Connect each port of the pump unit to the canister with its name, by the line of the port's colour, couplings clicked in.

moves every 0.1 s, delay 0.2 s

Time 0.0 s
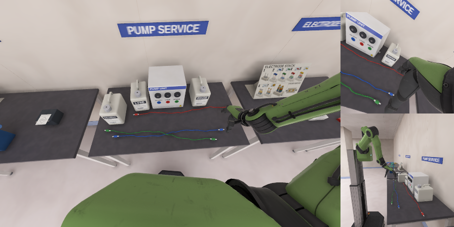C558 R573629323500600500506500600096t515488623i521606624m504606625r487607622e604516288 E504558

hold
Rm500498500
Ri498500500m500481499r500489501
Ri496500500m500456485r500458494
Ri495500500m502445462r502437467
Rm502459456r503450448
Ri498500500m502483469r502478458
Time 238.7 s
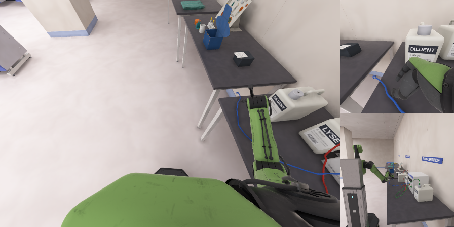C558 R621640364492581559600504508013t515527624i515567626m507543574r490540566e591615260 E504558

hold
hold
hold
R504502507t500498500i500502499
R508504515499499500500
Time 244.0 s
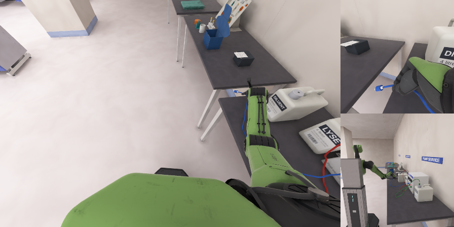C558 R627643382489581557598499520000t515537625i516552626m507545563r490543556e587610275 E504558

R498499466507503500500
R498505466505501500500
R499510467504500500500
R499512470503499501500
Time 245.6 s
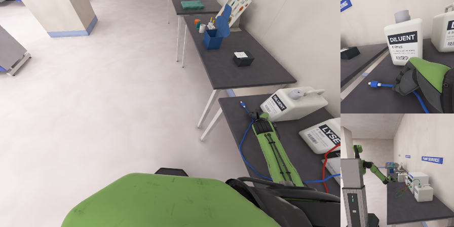C558 R628651349489571569598498518000t515537625i516553626m507545563r490543556e600612237 E504558

Rt500492499i499512499m500500508r500497509
Rt500489500i499514499
Rt500486501i499514499m499501503r500499505
Rt500493501i499507501m499500502
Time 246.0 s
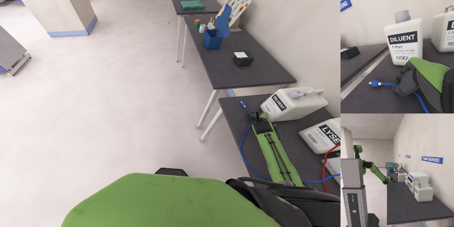C558 R628651349489571569598498518001t515535623i516558625m507544570r490541563e600612237 E504558

Rt500499500i500501500
hold
Ri500498500m500499501
hold
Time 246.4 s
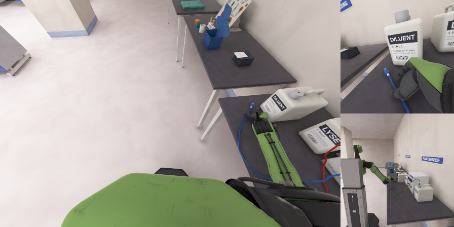C558 R628651349489571569598498518014t515527624i515568625m506544573r490540566e600612237 E504558

Rm500499501
R500499500m500500501
R499495501
R498491502500500499500
R497488505499501499500
R495487508498501499500
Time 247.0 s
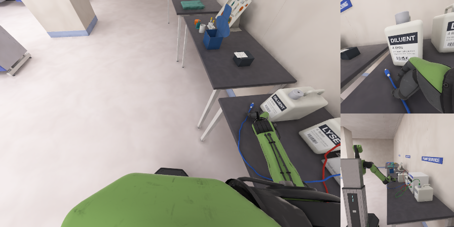C558 R627649349489571569598498518014t515527624i515567625m506543574r490540566e600612237 E504558

R492490510498500499500
R493494509498500499500
R496496505
hold
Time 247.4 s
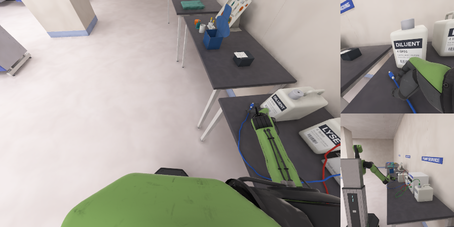C558 R625645353491573568599496517014t515527624i515567625m506543574r490540566e599613241 E504558

hold
hold
B500500504
B500500516
B500500534
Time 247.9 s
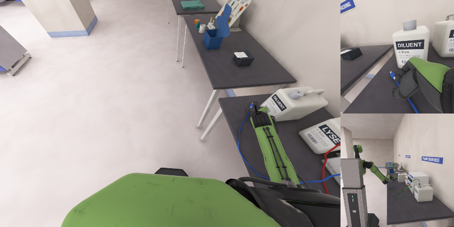C558 R624644353491573567599496517014t515527624i515567625m506543574r490540566e598613242 E504558

R498500502 B500500550
B500500560
R499500501500500500500 B500500566
B500500566
